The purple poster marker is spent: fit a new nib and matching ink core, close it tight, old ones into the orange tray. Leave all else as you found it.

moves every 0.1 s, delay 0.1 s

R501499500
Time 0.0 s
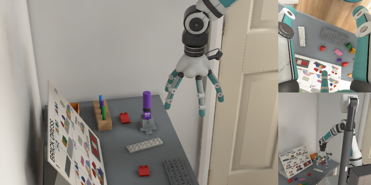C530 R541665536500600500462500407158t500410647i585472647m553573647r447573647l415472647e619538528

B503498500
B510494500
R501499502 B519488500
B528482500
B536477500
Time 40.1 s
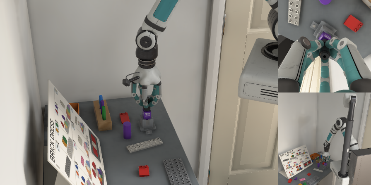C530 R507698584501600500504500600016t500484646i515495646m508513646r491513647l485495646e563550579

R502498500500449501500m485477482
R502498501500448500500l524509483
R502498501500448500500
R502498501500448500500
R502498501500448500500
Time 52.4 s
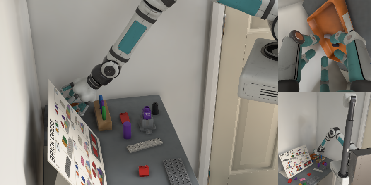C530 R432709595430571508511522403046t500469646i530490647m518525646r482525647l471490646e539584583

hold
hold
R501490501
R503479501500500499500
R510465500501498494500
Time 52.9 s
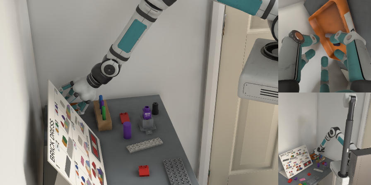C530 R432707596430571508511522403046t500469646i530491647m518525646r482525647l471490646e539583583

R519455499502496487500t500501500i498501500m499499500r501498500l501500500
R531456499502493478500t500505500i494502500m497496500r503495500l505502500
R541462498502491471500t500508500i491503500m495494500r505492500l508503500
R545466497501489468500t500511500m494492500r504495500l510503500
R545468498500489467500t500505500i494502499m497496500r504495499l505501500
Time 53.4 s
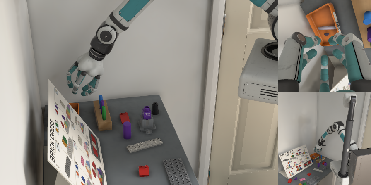C530 R448687594458591505529518406035t500475646i524492647m515521646r485520647l476492647e550565582

R541479498499490470500t500505500i495501500m497496500r503496500l505501500
R534493499498491475500t500502500i496501499m499498499r503497499l503501499
R522506500498494484500t500505497i492502496m496494496r505493496l508503496
R511515500499497492500t500501500i499500500m499499500r501499500l501501500
R505512500m500499501
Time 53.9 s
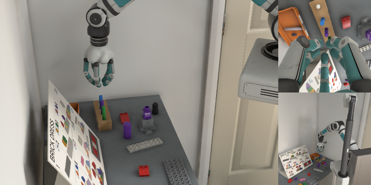C530 R465683594499600500547501412019t500483645i516495645m511515645r490514645l484495645e551563582

Rm501501502
hold
hold
R501505500
R501512500
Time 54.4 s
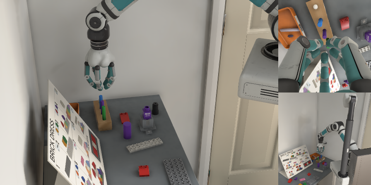C530 R466685593500600500548500412022t500481647i518494647m511516646r489515647l482494646e550565583

R501520500
R501527500
R501528500
R501525500t500502500i498501500m499499500r501498500l502500500
R501519500t500505500i495502500m497497500r503496500l505501500
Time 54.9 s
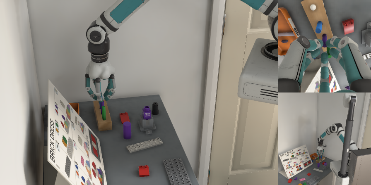C530 R466698593500600500548500412022t500481647i518494647m511515646r489515647l482494647e546571583

R501513500m497496500
R502506500t500505500i495502500m497496500r503495500l505502500
Rt500505500i495502500m497496500r503495500l505502500
Rt500505500i495502500m497496500r504495500l505502500
R501499501t500500499i499500499m498497500r501499499l501500499
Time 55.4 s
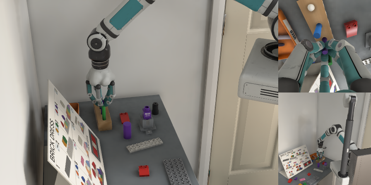C530 R466703593500600500548500412011t500487647i513496648m508512647r492511648l487496647e544575583

Rt500504497i493502495m496495496r505493495l507502496
Rt500509494i487504491m493490492r508489491l512504492
Rt500512493i483506490m491488490r510486489l516506490
hold
Ri485505491
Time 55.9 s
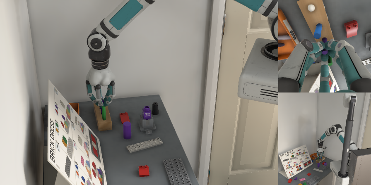C530 R466703593500600500548500412008t500488646i511496646m507510646r493509647l489496647e543575583

hold
R501497500
R501490500
R501480500
R503465500
R507455500500498500500
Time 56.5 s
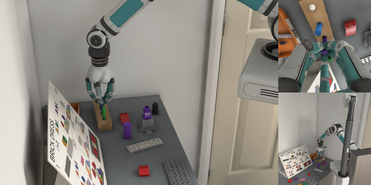C530 R466699593500600500548500412008t500488646i511496647m507510646r493509647l489496646e545572583

R522455496500495500500
R537463493500492500500
R549472490500489500500
R555480489500487499500
R557483488500487499500
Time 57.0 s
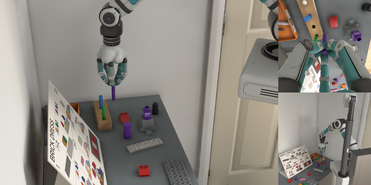C530 R480679590499600500557501418008t500488646i511496647m507510646r493509647l489496646e560553580

R555486488500488499500
R546499490500490499500r509487491l515504491
R534513493500492499500
R519520497499495499500
R507518500
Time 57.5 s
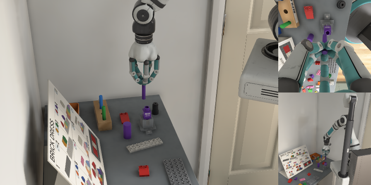C530 R506677584500600501573500431008t500488646i511496647m507510646r493509647l489496646e577541577

R502511501
hold
hold
hold
R501502500
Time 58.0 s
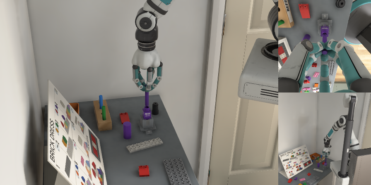C530 R507682584501600500574499433008t500488646i511496647m507510646r493509647l489496646e574543578

R501506500
R501509500
R502511500
R502516501
R502519501
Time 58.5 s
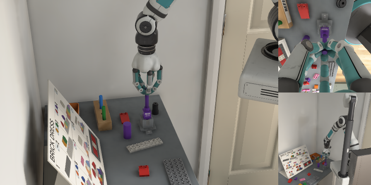C530 R507686584501600500574499433008t500488646i511496647m507510646r493509647l489496646e571544578

R501521501500500501500
R501520500
R502517500
R502513501t500508496i489504493m494491494r506490493l512503493
R501508501t500503499i496501498m498497498r502496498l504501498
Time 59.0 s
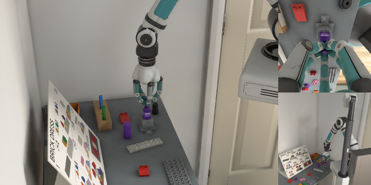C530 R508697584500600500574500433008t500488646i511496647m507510646r493509647l489496646e564550579

R501504500t500499500i501500500m500501500r500501500l499500500
R501501500
Rm500501500r500501500l499500500
Rt500499500i501500500m501501500r499500500
Rt500497500i503499500m502502500r498502500l497499500
Rt500492499i508497499m505506499r495506499l493497499
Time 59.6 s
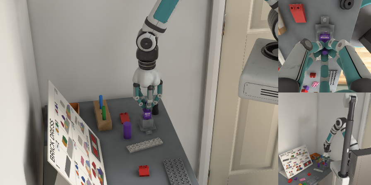C530 R507700584500600500574500433012t500487647i513496647m508512646r492511647l487496647e563551579

Rt500493500m504505500r496507499
Rt500496500i505498500r497505500l495498500
Rm501501501l498500501
R501496501r500500501
R501490501
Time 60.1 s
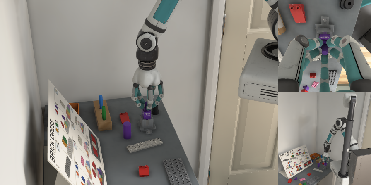C530 R508700584500600500574500433026t500480646i520493646m512517646r488517647l481493646e562551579

R502482502r500499500
R503472504500499500500
R506472512500497500500t500497500i502499500m502503500r498502499l497499500
R510483524500495500500t500494500i505499500m503505500r497505500l495498500
R513498534500493500500
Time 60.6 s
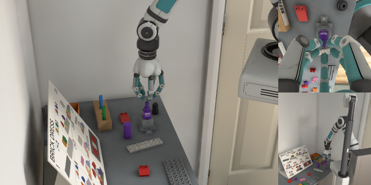C530 R509690586500600500575500434026t500479646i520493647m512517647r487517647l480494647e570545579

R516510540500492500500t500497500m502503500r498503500
R516519539500492500500
R513527531501494500500
R508528519501496500500
R505522509
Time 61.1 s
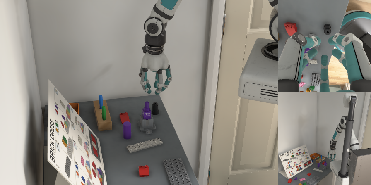C530 R515696605500600500583500445036t500474646i525492647m515521647r485521646l476492647e568548589

R502512503500499500500
R502504500
hold
hold
hold
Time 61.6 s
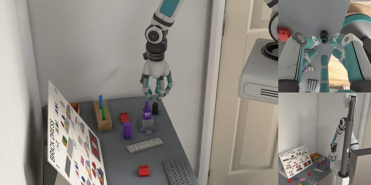C530 R516703607500600500585500447036t500474646i525492647m515521647r485521646l476492647e565552592

R500507500
R500516500
R500524500
R500526500t500501500i498500500m499499500r501499500l502501500
R501523500t500505500i495501500m497496500r503496500l505502500
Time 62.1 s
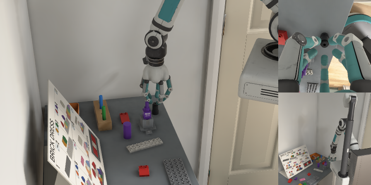C530 R516711607500600500585499447036t500474646i525492647m515521647r485521646l476492647e558558594

R502518500l505502500
R501509501t500505500i495502500m497496500r503496500l506502500
Rt500505500i495502500m497496500r503496500l506502499
Rt500505500i495502500m497496500r503496500l506502499
Rt500505500i495502500m497496500r503496500l506502500
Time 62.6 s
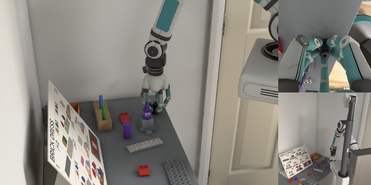C530 R516717607500600500584500446025t500480647i519494647m512517647r488517647l482494647e555562595

Rt500505500i494502500m497495500r503496500
Rt500504498i494502497m496494497r504495497l506502497
Rt500510494i485505490m491487490r509487491l514504490
Rt500515489i477507483m486480483r514481484l522507483
Rt500516489i477508483r514481484l523507483
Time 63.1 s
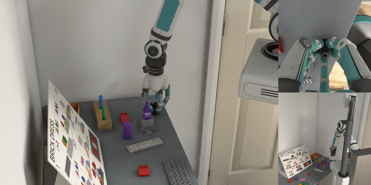C530 R516717607500600500584500446018t500483647i516495647m510514647r490514647l485495647e555561595

Rt500516490i478508485l522508485
R501498500t500515491r513482486l521508486
R501491500
R501481499
R498466493500498500500
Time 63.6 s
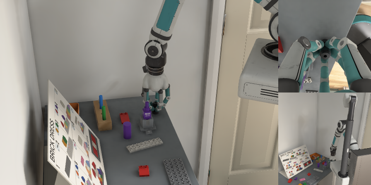C530 R516716607500600500584500446017t500484646i516495646m509514646r490513646l486495646e556561594

R495454485500496500500
R491451475500493500500
R489453468500491500500
R488457466500490500500
R488462467500491500500
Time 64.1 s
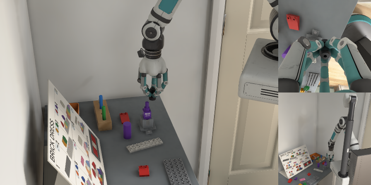C530 R512694597500600500589500455017t500484646i516495646m509514646r490513646l486495646e569547584

R491479474499493499500
R494498481499494499500
R496511490
R499516497
R501511500
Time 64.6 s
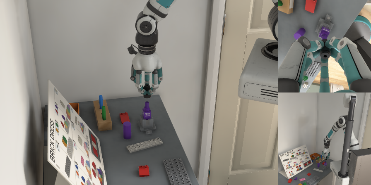C530 R507686584501600500594499466017t500484646i516495646m509514646r490513646l486495646e571544578

R502503501
R502499501500500501500m488480485
hold
hold
hold
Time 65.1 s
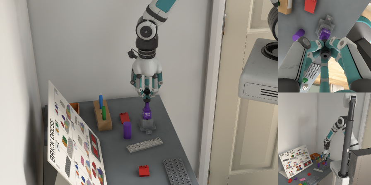C530 R507689584500600500594500466017t500484646i516495646m510514646r490513646l486495646e569546578

R501501500
R501502500
R501503500
R501504500
R501504500
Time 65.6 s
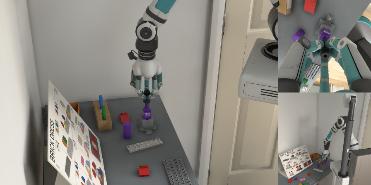C530 R507691584500600500594500466017t500484646i515495646m510514646r490513646l486495646e568547578

R501504500
R501504501
R501503501
R501503501
R501503500
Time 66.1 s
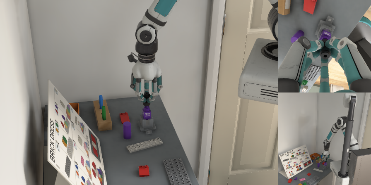C530 R507693584500600500594500466017t500484646i515495646m510514646r490513646l486495646e566548578

R502504500
R502504500
R501503501
R501501501
R501501501
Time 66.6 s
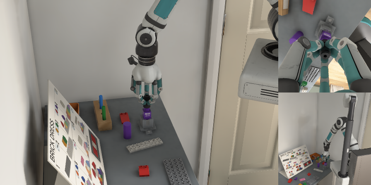C530 R507695584500600500594500466017t500484646i515495646m510514646r490513646l486495646e565549578

R501501500
R501501500
R501501500
R501502501
R501502501
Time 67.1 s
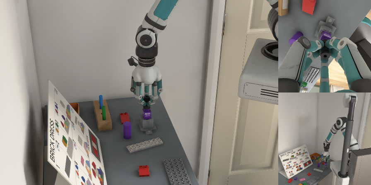C530 R507697584500600500594500466017t500484646i516495646m510514646r490513646l486495646e564549578

R501502501
R501502500
R501502500
hold
hold
R501499500
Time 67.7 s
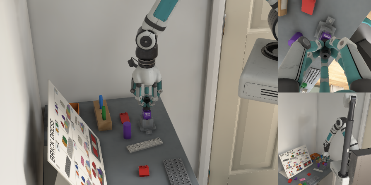C530 R507698584500600500594500466017t500484646i516495646m510514646r490513646l486495646e563550579

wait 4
Rm489480485r512482486l521508485
R501499501500507500500
R501500501500518500500
R501500500500531500500
R501499500500543500500
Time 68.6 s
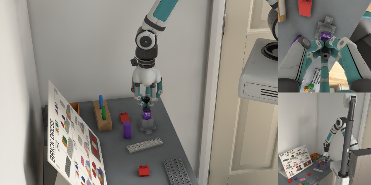C530 R507698584500600500586500450017t500484646i515494646m511513646r491513646l486496646e564550579

R501500501500550501500i478510485m487481486l521506486
R502500501500551501500
R502499501500551500500i479513484m485483486r510481487l522503486
R502500501499552500500
R502500500500552500500
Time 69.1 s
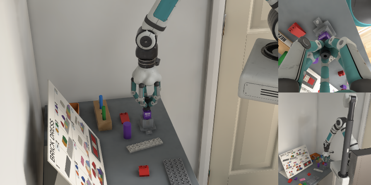C530 R507698584500600500502500400016t500484645i515493646m511512646r491513646l486497645e564550579

R502499500500551500500
R502500500500551500500
R502500500500552500500i479514484m485483486l523502485
R502500500500552500500
R502500500500551500500
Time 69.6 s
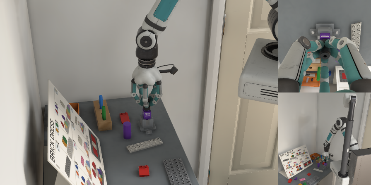C530 R507698584500600500424500435016t500484646i515494646m511513646r490513646l486496646e564550579

R502500499500551500500
R501500499500551500500
R501500500500552501500i478508485m490480486r514483486l521509485
R501499500500552501500i479506486m493479487r516484486l520511485
R501499500499551500500t500514492i478505486m494478487r516485486l520512485
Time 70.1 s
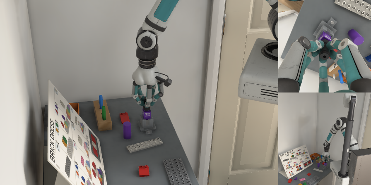C530 R507698584500600501403500525016t500484645i515499645m505515645r487511646l487492646e564550579

R501500500499551500500
R501499500500552500500i478504486m494478487r516485486l520513485
R501499500500552500500
R501500500500551501500
R501500500500551501500
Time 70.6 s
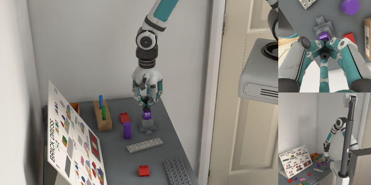C530 R508698584500600500465500594016t500484645i515496646m508515646r489512646l486494646e563550579

R501500499500552500500
R500500500500552500500
R500500500500551500500i477505485m492478486l520511485
R501500500500551500500
R500500500500552500500
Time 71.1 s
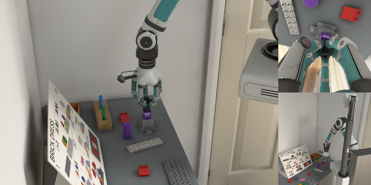C530 R507698584500600500557500582017t500484645i515493646m511513646r492514646l486497645e563550579

R500500500500551501500t500511494i483509489m489485489r508484490l517505489
R500500501500543501500t500504498i494505497m494496497r502493497l507500497
R501499501500532500500t500499500i501502500m497502500r497499501l500497501
R501500501500514500500t500499500i501502500m498502500r497500500l499497500
R501500501500494500500t500499500i501502500m498502500r498500500l499498500
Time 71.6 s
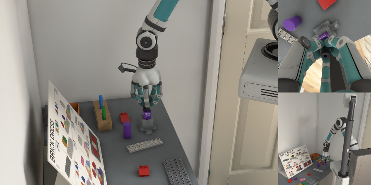C530 R507698584500600500598500520019t500483646i516490646m514512646r493516646l485499646e563550578

R501500501500473500500t500499500i501501500m499501500
R501500500500457500500t500497500i503500500m501502500r498502500l498498500
R501500500499450500500t500496499i504500499m502503499l497498499
R501499501499448500500r498503499
R502499501500448500500t500499500i501500500r499501500l498499500
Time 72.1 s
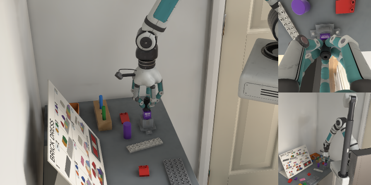C530 R507698584500600500566500575025t500480645i519492646m514516646r490517646l482496645e563551579

R502499500500449500500t500499501i502500501m500501500r499501500l497499501
R501499500500449500500t500499501i502501501m499501501r499500501l498498501
R501499501500448500500m499501501r498500501
R502499501500448500500t500499501m499501501l498498501
R502499501499449500500
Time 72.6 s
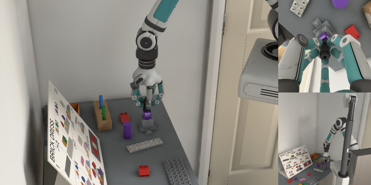C530 R507698584500600501475500597029t500478646i521492646m514518646r487519646l480494646e563551578

R501499501499449500500l499499501
R501499501500449500500t500499500
R501499501500449500500
R501499500500448500500
R501499501500448500500
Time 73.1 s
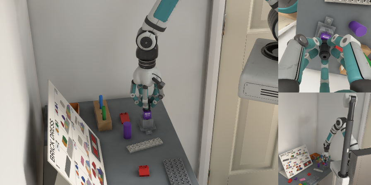C530 R508698584500600500406500535030t500477647i521493646m514518647r487518647l478493647e563550579

R501499501500449500500
R501499501500449500500
R501499500500448500500
R501499500499448500500
R501499501499449500500
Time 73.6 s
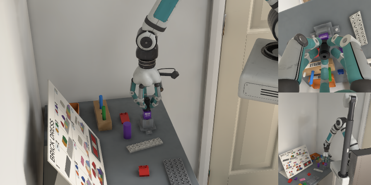C530 R507698584500600500424500435030t500477647i521493646m514518647r487518647l478493647e563550579

R501499501500449500500
R501499500500449501500
R501499500500449501500
R501499501500448500500
R501499500500448500500
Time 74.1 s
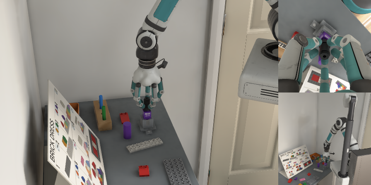C530 R507698584500600500510500401030t500477647i521493646m514518647r487518647l478493647e563550579

R501500500500449500500
R501499500500449500500
R501499500500452500500t500503500i498501500m498498500r501498500l503501500
R501499500500460501500t500505500i496502500m497496500r503496500l505501500
R501499501500472501500t500505500m496496500
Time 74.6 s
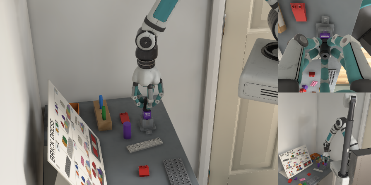C530 R507698584500600500580500440028t500478647i521493646m513518647r487518647l479493647e563551579

R501499501500486500500t500505500i495502500m496495500r503496500l505502500
Rt500505500i495501500m496495500r503496500l505502500
Rt500505500i499500500m500499499r503496500l505502500
Rt500503499i495501498m497495497r503496498l504501498
R501500500500505500500t500509495i486504492m491487491r508489492l513504492
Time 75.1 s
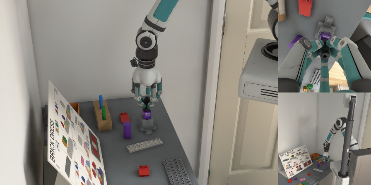C530 R507698584500600500590500457019t500483648i518495648m510515648r490514648l484495648e563550579

R501500500500516500500t500515490i478507485m486480485r513482485l521506485
R501499500500529500500t500512492i482506488m488484488r510486489l517505489
R501499501500542501500i483506489m488485489r509487490l516504490
R501499501500550501500t500512493i482506489m487485489r510487490l517504490
R501498501500553500500t500514492i480506488m486483487r511485489l519504488
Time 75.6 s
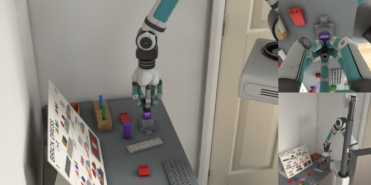C530 R507699584500600500558500418016t500484646i517495646m510513647r491512646l485496646e563551579

R501498501500554500500t500516490i477507485m484480484r513482486l522505485
R501499501500554500500
R501498500500553500500
R502498500500553500500m485481484r514483486
R502499500500553500500
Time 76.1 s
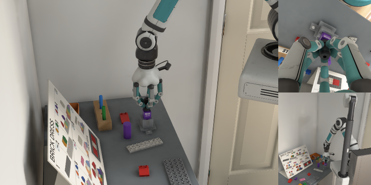C530 R507699584500600500462500407015t500484646i516495646m510513646r491512646l485496646e563551579

R502498500500554500500
R502498500500554500500
R502499500500553501500
R502499500500553500500m485482485l523504485
R502498500500553500500
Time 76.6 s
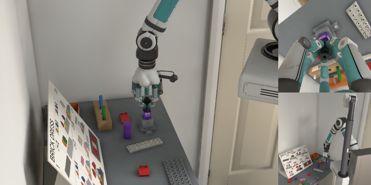C530 R507699584500600500400500492015t500484646i516495646m509513646r491512646l485496646e563551579

R502499500500553500500
R502499499500554500500
R502498499500554500500
R501499499500553500500
R501499499500553501500
